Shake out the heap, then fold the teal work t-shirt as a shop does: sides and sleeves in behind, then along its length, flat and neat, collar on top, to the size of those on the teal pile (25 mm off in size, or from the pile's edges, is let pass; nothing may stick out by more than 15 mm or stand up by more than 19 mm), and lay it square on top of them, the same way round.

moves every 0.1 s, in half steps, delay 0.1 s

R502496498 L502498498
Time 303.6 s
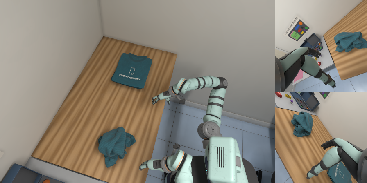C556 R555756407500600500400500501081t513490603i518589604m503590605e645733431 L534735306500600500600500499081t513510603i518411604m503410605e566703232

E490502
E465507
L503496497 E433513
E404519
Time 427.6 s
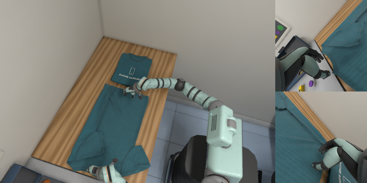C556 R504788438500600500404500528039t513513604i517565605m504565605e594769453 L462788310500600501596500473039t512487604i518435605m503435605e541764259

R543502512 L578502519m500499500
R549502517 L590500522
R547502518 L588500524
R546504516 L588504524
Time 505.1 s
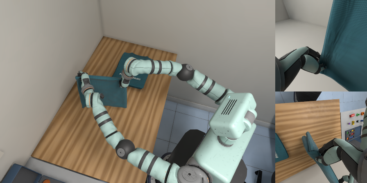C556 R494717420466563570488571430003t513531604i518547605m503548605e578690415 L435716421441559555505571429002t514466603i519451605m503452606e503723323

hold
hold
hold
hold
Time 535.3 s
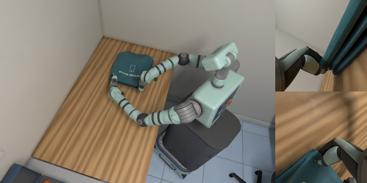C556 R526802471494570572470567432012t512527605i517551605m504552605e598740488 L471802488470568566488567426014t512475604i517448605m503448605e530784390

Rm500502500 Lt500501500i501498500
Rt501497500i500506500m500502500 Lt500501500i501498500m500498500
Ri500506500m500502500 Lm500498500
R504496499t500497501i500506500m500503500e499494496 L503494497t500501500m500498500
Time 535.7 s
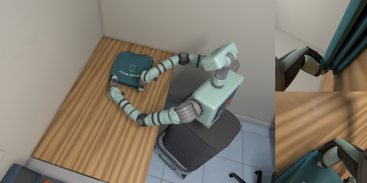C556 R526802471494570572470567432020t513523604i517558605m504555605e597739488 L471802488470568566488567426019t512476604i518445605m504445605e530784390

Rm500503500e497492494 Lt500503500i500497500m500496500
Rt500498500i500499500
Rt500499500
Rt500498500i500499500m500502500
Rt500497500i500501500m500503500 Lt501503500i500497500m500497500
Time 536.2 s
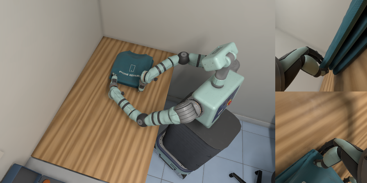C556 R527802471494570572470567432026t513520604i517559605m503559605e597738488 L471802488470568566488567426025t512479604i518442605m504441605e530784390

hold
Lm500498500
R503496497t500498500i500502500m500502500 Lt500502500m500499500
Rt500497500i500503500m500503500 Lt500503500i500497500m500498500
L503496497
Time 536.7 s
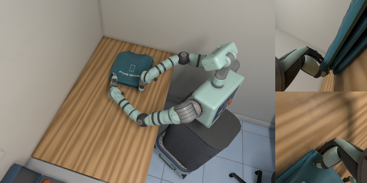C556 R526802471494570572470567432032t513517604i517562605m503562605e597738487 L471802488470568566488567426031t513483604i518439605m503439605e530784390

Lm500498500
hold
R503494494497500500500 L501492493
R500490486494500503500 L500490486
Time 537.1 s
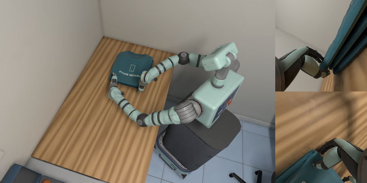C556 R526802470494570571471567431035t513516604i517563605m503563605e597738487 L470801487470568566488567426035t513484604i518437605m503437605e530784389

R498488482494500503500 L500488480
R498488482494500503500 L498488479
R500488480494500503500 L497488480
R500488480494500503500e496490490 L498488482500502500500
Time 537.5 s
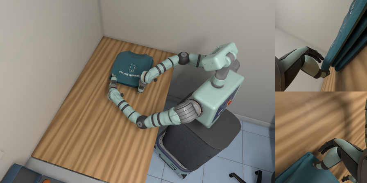C556 R525800466492573568469563429035t513516604i517563605m503563605e597737486 L469800483470568566488567426035t513484604i518437605m503437605e530784385

R501478484492500503500e499478499 L500478480496502501500
R507466487487502504500e502476516 L502466480490500502500
R511462488485502505500e508480524 L505460480487500502500
R511460491486500503500 L504460482486500503500
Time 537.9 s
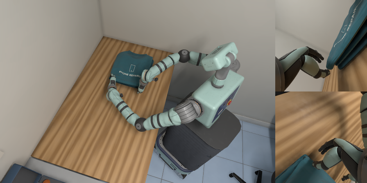C556 R526795462491578561467556424035t513516604i517563605m503563605e597732489 L469794478469572562487562422035t513484604i518437605m503437605e526780379

R510460490486500503500 L504460482486500503500
R510462490485502505500 L505462480487500502500
R510460490485502505500 L502460480487500502500
R510462490487502504500 L504460482487500502500
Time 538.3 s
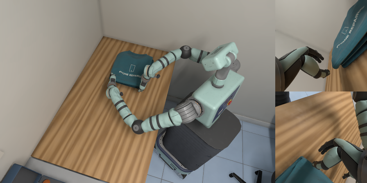C556 R527786460488584552465546418035t513516604i517563605m503563605e600728495 L469787474468578554487553416035t513484604i518437605m503437605e521773372

R507474493492500503500 L504472487492500503500
R506488497
hold
hold
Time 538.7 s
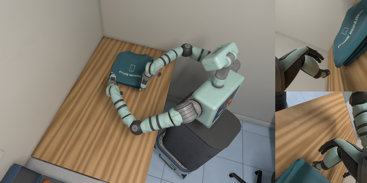C556 R528783459487586549464542417035t513516604i517563605m503563605e600727496 L469784472467579551486550414035t513484604i518437605m503437605e519770370

hold
hold
R517498508493512507500t500498500i500501500m500501500 L510480501496502499500t500502500i500499500m500499500
R531500516485524513500t500497500i500503500m500503500 L517464503491502497500t500503500i500498500m500497500
R539502520483526514500 L520460505489502497500t500503500i500497500e480462498
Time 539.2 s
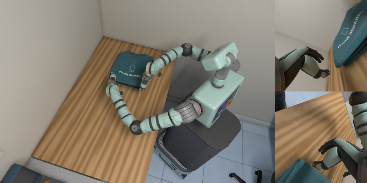C556 R530784460487588547457538418036t513515604i517564605m503564605e604727502 L470781472468581550486548413036t513485604i518436605m503436605e518767370

R540504519483526514500t500498500 L520462505489502497500
R539504518483526514500t500498500i500502500m500502500 L520462502490502496500t500503500i500497500m500498500
R537502516483524514500t500497500i500502500m500502500 L520460502491500497500m500498500
R537502516483524514500i500503500m500503500 L518460504490500499500t500503500i500497500m500497500
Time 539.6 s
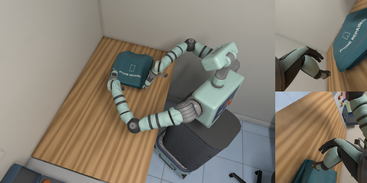C556 R538785464485591538438521424042t512512604i518567605m503567605e613729514 L474774473470585543486541410042t513488604i518433605m503433605e514759370

R539502518483526514500t500498500 L518462504489502497500
R537502519482526513500t500497500i500503500m500503500 L520462505489502497500t500503500i500497500m500497500
R536502518482526513500 L520462505489502497500i500498500
R537504516483526514500t500497500i500503500m500503500 L518462504490502496500t500503500i500498500m500497500
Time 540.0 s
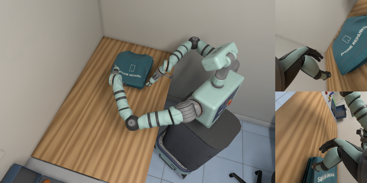C556 R545786467482594528423504437048t512509604i518570605m503570605e623734523 L477766474472589536486534407048t513491604i518430605m503430605e511752372

R539504518483524514500 L518462501491502497500i500498500
R539504518483524514500t501497500i500503500m500503500 L520462502491502497500t500503500i500497500m500497500
R537504516483526514500 L520462505489502497500m500498500
R537504516483526514500t500497500i500503500m500503500 L520462505489502497500t500503500i500497500m500497500
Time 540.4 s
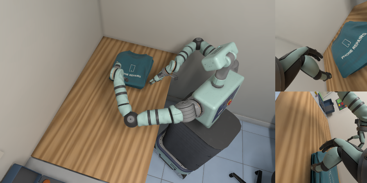C556 R553788471476595520413487453054t513506604i518573605m503573605e635743529 L481759474475592530485527405054t512494604i518427605m503427605e510745375

R537502516485526516500 L518462504490500499500m500498500
R539502518485526516500t500497500i500503500m500503500e554542510 L518462504491500497500t500503500i500497500m500497500
R539504518483526514500 L518462504490502496500
R538506515483524514500t500497500i500503500m500502500 L520464502489502497500t500503500i500497500m500497500
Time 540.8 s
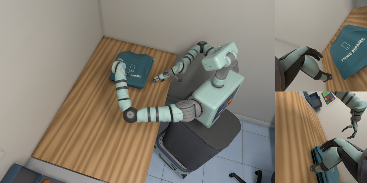C556 R560788475468594514408472474060t513504605i518576605m503576605e647753531 L485751475477595523485520403060t512496604i518424605m503424605e508739378

R537504516483524514500t500497500m500502500 L520462502489502497500
R537504516485526513500t500497500i500503500m500503500 L518462504490502496500t500503500i500497500m500497500
R538504515485526516500t500497500 L520462505491502497500t500503500
R537504516485526516500t500497500i500502500m500503500 L518464504490500499500t500503500i500498500m500497500
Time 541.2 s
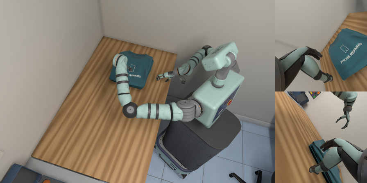C556 R568790478460591508408460497066t513500605i518579605m503579605e660765530 L488744476479597515484512402066t512499604i518421605m503421605e508732383

R534504513485524513500 L517464503490500499500
R521502507492514509500i500501500 L513476501
R509500503
hold
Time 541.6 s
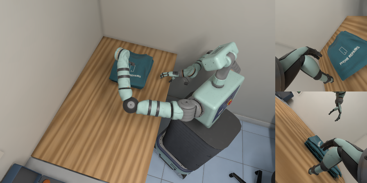C556 R574791481454588507413453513070t513498604i518580605m503581605e668771527 L491738476480597510484507402070t512502604i518420605m503419605e508728385

hold
hold
hold
R501496499
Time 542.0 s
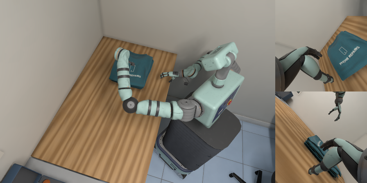C556 R574791481453588507413453513070t513498604i518581605m503581605e668771527 L491738476480597510484507402070t512502604i518420605m503419605e508728385

R499498499
R499498499
L501498499499500499500
hold
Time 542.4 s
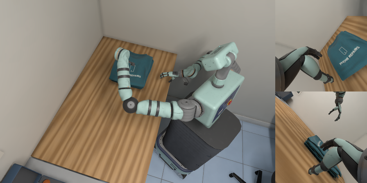C556 R573791481454588507413453513070t513498604i518581605m503581605e667771527 L491738476481598510484507402070t512502604i518420605m503419605e508728386

hold
R487490496506486497500 L486512497500498506500
R472484492511474494500e462446528 L470528496500496508500
R464482491514470494500 L463534495499496507500
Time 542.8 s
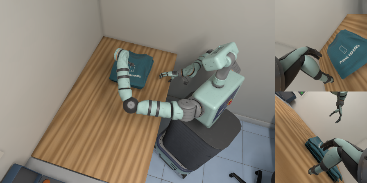C556 R570790480455589506411455502070t513498604i518581605m503581605e663765530 L488742476478597509485506401070t512502604i518420605m503419605e508730385

R464480491514468494500 L462534494499496507500
R467480491514468494500 L465532494499494510500
R467480491514468494500 L467530494499494510500
R467480491515468493500 L467532494499496510500
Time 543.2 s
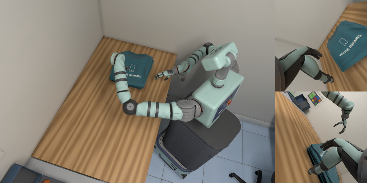C556 R562786478458590506412460475070t513498604i518581605m503581605e654752534 L479750475472596507489504401070t512502604i518420605m503419605e508734384

R467480491515468493500 L466532495499496510500
R467482491514468494500 L465534494500494508500
R464482491514468494500 L466532492500494508500
R459486491514468494500e443418487 L472524492497496509500
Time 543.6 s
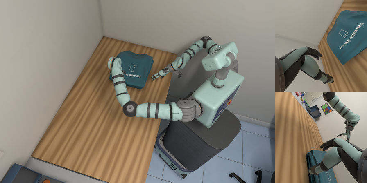C556 R554783476461592507419469450070t513498604i518581605m503581605e644737534 L470758474465594506492503400070t512502604i518420605m503419605e508738384

R450492491514468494500 L476518493499496507500
R446494490514468494500 L479518493500496508500
R447496488514468491500 L480516492499496507500
R455494492513474493500e424394429 L483512492500496506500
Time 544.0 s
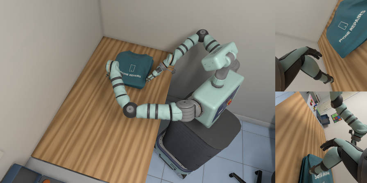C556 R543783474464593507431478431070t513498605i518581605m503581605e633722529 L465762472461592504494502400070t512502604i518420605m503419605e508740384

R460490498513480498500e451448450 L487510493500498506500
R466492495511482500500e471520484 L490508496499498504500
R464494491511476497500e479574502 L489510497499496504500
R455496492511470494500e467588491 L482516496499496507500
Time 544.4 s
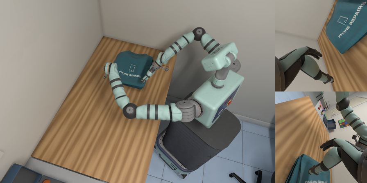C556 R532781473465593510445489417070t513498605i518581605m503581605e620715519 L460766471457590502497501400070t512502604i518420605m503419605e509742384

R447496491513468493500 L479518493500496508500
R445496488514468494500 L477518489499496507500
R445494488515468495500 L477514489499496507500
R446494490515470495500 L480516492499496507500
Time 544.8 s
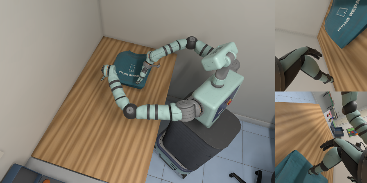C556 R519781471468594511468500405070t513498605i518581605m503581605e608727509 L454770469452588500500500400070t512502604i518420605m503419605e509744383

R466496495511480497500 L487510496500498506500
R490496499506492500500
hold
L507494501499500501500
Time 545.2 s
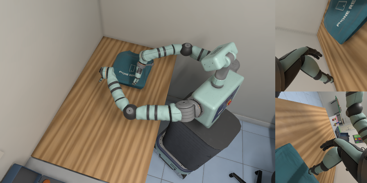C556 R514781470468594512477505403070t513498605i518581605m503581605e603729501 L452772469450587500501500400070t512502604i518420605m503419605e509744384

hold
hold
L501498499 B503495495
B511484482
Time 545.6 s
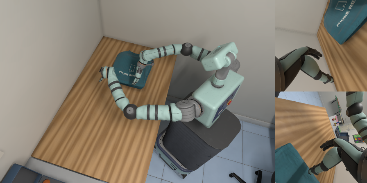C556 R515781471468594513476506403070t513498605i518581605m503581605e603729502 L452772470450587500500500400070t512502604i518420605m503419605e509744385

B519471469
B525462459
B527458456
B525462460
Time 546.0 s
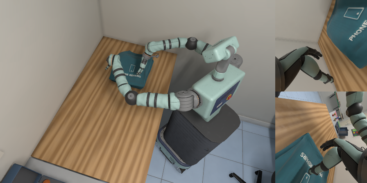C556 R528781505470594516465505406070t513498605i518581605m503581605e620730524 L466773511450587505489499401070t512502604i518420605m503419605e512744419

B519472469
B510485483
hold
hold
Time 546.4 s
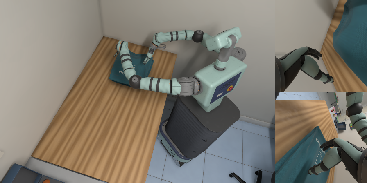C556 R536781520471594518460505409070t513498605i518581605m503581605e628729533 L475772529450586508483499401070t512502604i518420605m503419605e515744434

hold
hold
hold
hold
